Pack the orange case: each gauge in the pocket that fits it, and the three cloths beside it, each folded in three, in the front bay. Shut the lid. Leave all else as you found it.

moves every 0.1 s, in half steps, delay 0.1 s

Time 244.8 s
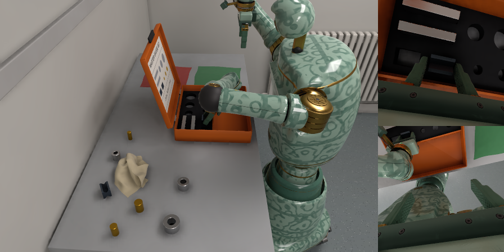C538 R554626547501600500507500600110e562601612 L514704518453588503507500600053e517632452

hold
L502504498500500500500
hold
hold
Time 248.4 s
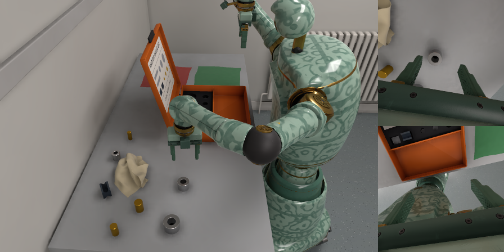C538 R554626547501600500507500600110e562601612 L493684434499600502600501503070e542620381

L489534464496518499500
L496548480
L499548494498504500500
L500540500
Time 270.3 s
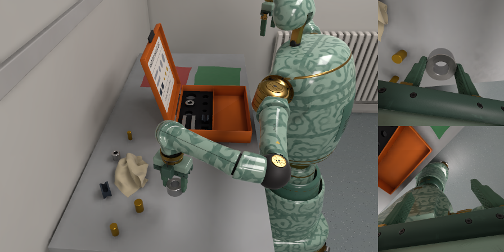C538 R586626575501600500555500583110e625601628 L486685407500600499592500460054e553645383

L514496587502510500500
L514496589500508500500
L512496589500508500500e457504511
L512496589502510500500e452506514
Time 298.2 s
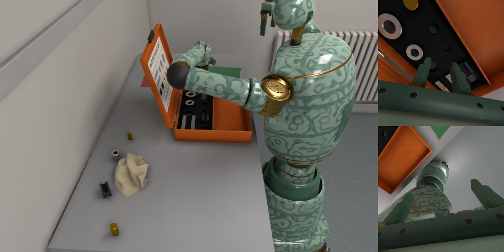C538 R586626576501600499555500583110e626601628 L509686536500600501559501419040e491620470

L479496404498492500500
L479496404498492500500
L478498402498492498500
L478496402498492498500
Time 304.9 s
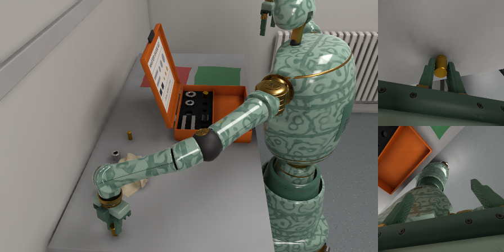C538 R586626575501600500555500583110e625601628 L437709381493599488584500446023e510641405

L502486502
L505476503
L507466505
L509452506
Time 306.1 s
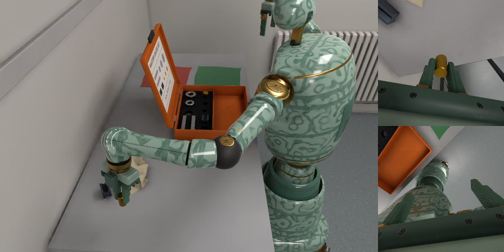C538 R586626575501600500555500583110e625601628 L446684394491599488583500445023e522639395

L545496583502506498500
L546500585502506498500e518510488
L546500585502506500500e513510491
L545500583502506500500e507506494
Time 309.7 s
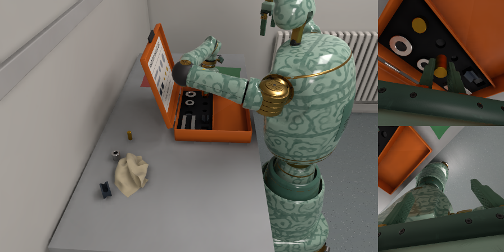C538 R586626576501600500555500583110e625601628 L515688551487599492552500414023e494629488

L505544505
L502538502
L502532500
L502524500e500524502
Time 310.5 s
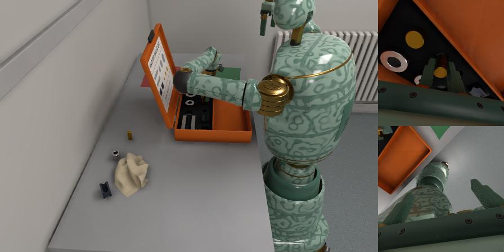C538 R586626576501600499555500583110e625601628 L515700552488599493551500414023e494638490

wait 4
L500496498
hold
hold
hold
L502500500
hold
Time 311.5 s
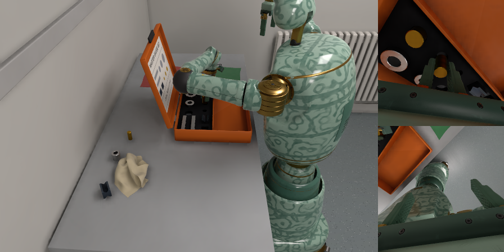C538 R586626576501600499555500583110e625601628 L515700552488599493551501414023e494637490

L502502498
L502502498
L502502498
hold
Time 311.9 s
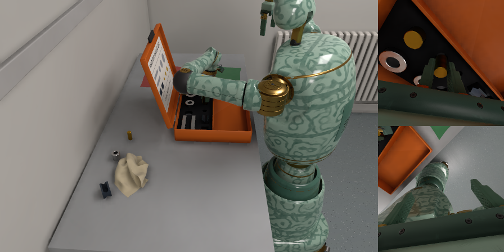C538 R586626576501600499555500583110e625601628 L515701552488599493551501414023e494638490

L502500500
hold
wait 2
L500502500
L500504500
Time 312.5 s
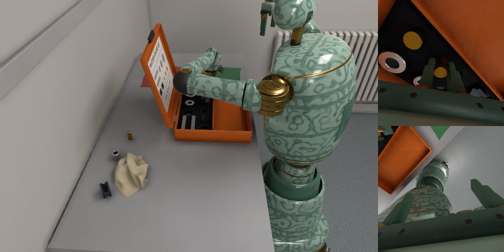C538 R586626576501600499555500583110e625601628 L516701552488599493551501414023e494638490

L502508498
L502508498
L502508500
L500508500
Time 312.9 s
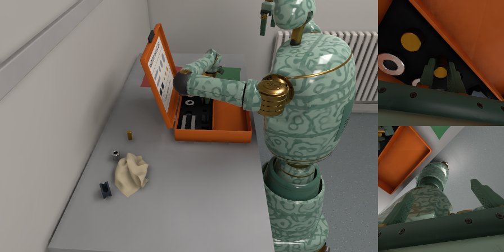C538 R586626576501600499555500583110e625601628 L515703552487599493551501414023e494639490

L502508500
L502506498
L502502500
hold
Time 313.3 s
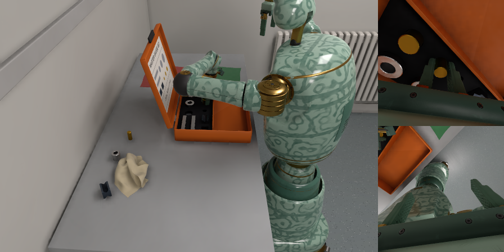C538 R586626576501600499555500583110e625601628 L516705552488599493551500414023e494640490

L500498500
hold
L500498498500500500510
L502498500500500500508
L502498500
hold
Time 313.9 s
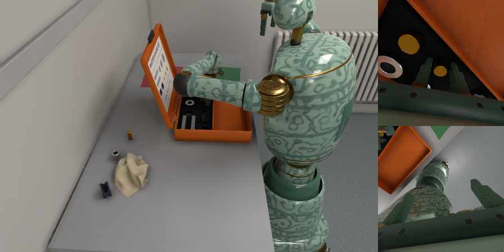C538 R586626576501600499555500583110e625601628 L516705552488599493551500414031e494640490

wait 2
L500492500
L500484500
L500470500
L502456498
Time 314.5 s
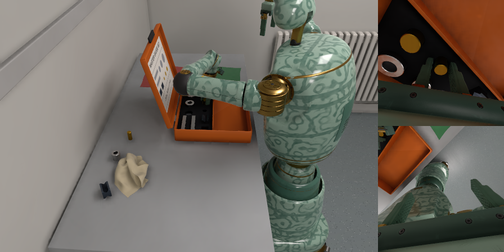C538 R586626576501600499555500583110e625601628 L515703552488599493551501414031e494639490

L499442494500498500500
L497438486500496498500
L491446467500492498500
L485458446502486498503
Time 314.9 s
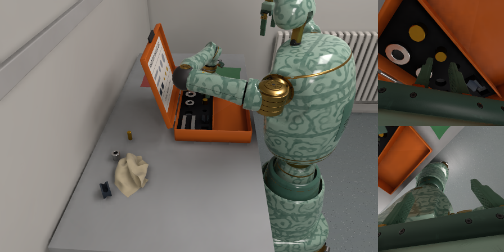C538 R586626576501600499555500583110e625601628 L515692551488599493552500414031e494632489

L479476425504482497500
L474488411504478497500
L473496406502476498500e484510399
L472496404502476498504e491512396
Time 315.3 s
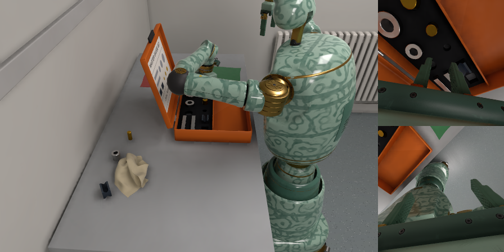C538 R586626576501600499555500583110e626601628 L511687537490599495562502421034e490630473

L474496403501476496500e498510390
L472496404503476495500e506512389
L472496404504476497500e516508387
L472496404502476498503
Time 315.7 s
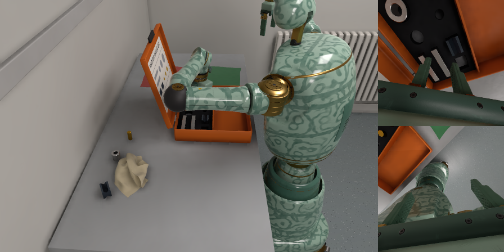C538 R586626576501600499555500583110e626601628 L505686517494600496574502433038e489632450

L473494406502476498500
L473496406501476496500
L470496404503476495500
L470496404504476497503
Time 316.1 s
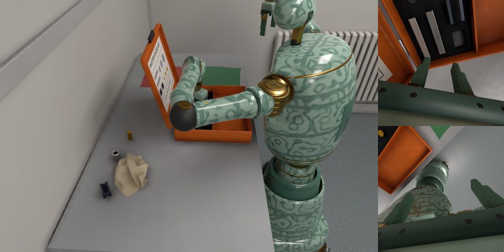C538 R586626576501600499555500583110e626601628 L499685497497600497585501447041e495634427

L471496406502476498500
L467496409502476498500
L455498417502474498500
L444500424500474498500
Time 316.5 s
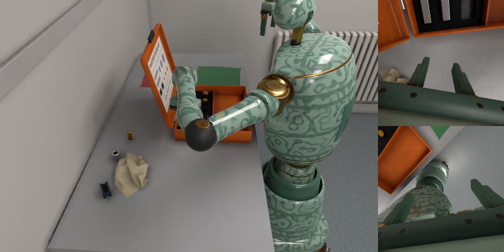C538 R586626575501600499555500583110e626601628 L493684478499600500593501462044e508636408

L433502430498474498500
L424502436498474500503
L419500441498474502500
L419500441498474502500
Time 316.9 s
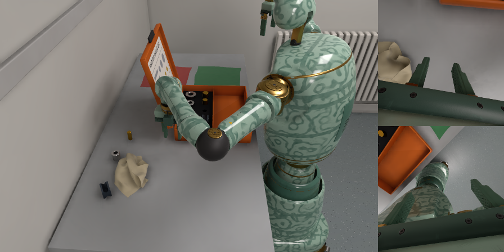C538 R586626575501600499555500583110e626601628 L479684463501600500598499480046e514637401

L418502439498474502500
L418502439498474500500
L418502439498474500500
L417500441498474502500
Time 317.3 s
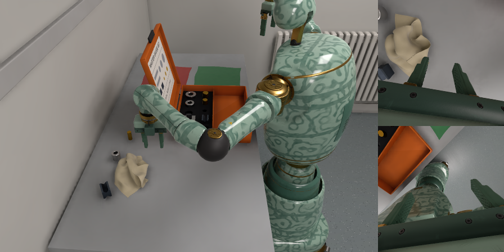C538 R586626575501600500555500583110e626601628 L462684451501600500600499499047e514637402

L419500441498474502500
L419502441498474502503
L418502439498472502500
L418502439498472502500e460492545
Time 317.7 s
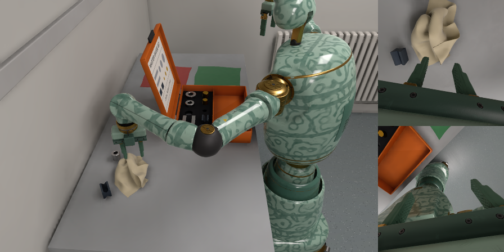C538 R586626575501600500555500583110e626601628 L445685438501600500598499518047e509637406

L419502441498474502500e453488559
L421504445498476502500
L436518458498482502500
L453534471496488503500
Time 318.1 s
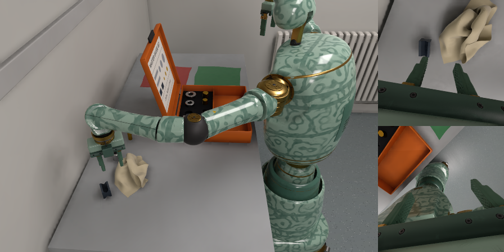C538 R586626575501600500555500583110e626601628 L429685426501600501593499536050e500635419

L470544484
L482544491
L489534496
L494522499
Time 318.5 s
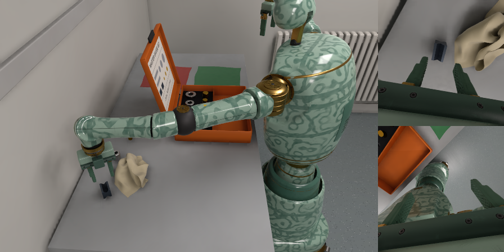C538 R586626576501600500555500583110e626601628 L422694422500600500591499542050e493638431

L496510501
hold
L500500500
hold
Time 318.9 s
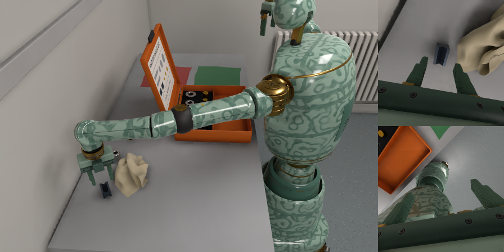C538 R586626575501600500555500583110e626601628 L421697422500600500591500541050e492640435

hold
L500502500
L500508500500500500497
L500516500
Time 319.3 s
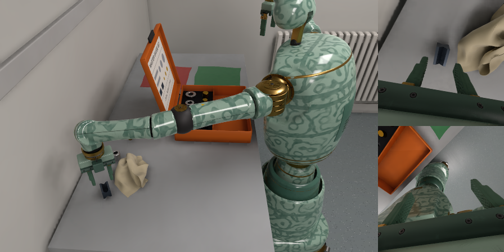C538 R586626575501600500555500583110e626601628 L421697422500600500591500541050e492640435

L502524498500498500497
L502532498
L502538498
L502536500
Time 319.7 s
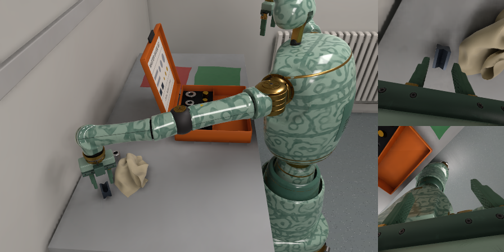C538 R586626575501600500555500583110e626601628 L421702422500600500591500542044e492643437

L502528500500500500497
L502518500
L500512500
hold
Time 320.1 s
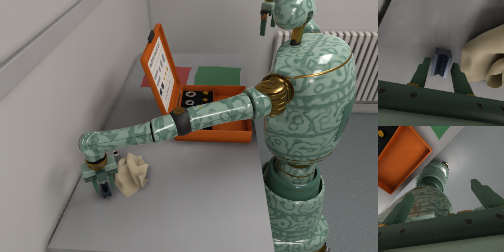C538 R586626575501600500555500583110e626601628 L421708422500600500591500542041e491646440

hold
hold
L500498500500500500460
hold
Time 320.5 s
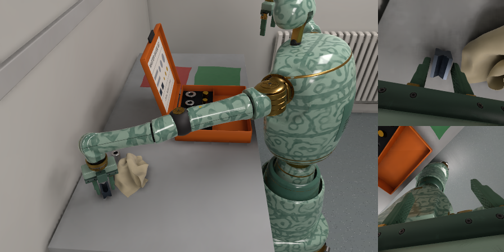C538 R586626575501600500555500583110e626601628 L421709422500600499591500542041e491647440

hold
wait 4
L500494500
L502488500
L502476500e505486466
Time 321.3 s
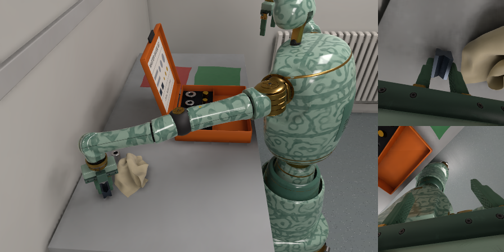C538 R586626575501600500555500583110e626601628 L421709422500600499591500542030e491646440

L506464499e513478442
L510452500e515472442
L510442500e517468454
L513434503
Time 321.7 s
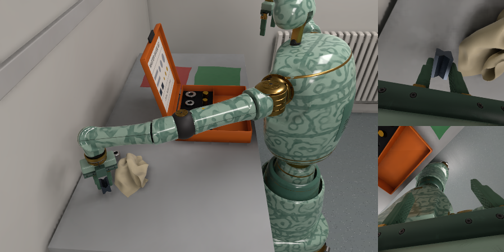C538 R586626575501600500555500583110e626601628 L422701422500600499591500542030e493642432

L517430505
L529434512502502500500
L541446520502506500500
L555464532500508500500
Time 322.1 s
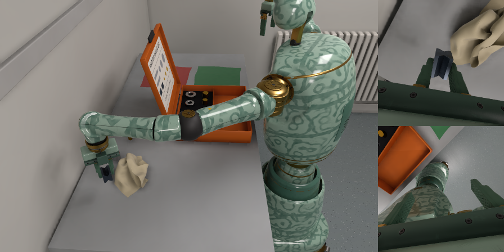C538 R586626575501600499555500583110e626601628 L426688424500600500591501541030e498636422

L566480542500510498500
L573490548502514498500
L578494552502514498500
L578496552502514500500
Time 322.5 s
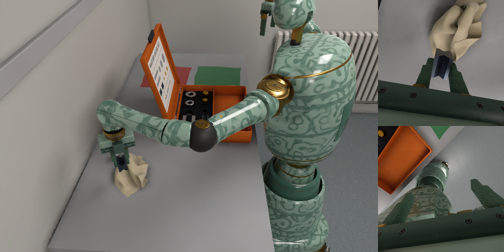C538 R586626575501600499555500583110e625601628 L440685432500600499594501533030e507635409

L578496552502514500500
L578496552502514498500
L578496552502514498500
L578496552502514498500
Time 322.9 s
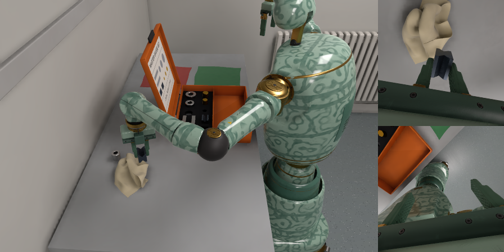C538 R586626575501600499555500583110e625601628 L456685443499600499597501524030e514637401

L578496552502514498500
L578494552500514500500
L578494552500514500500
L577496550502514498500
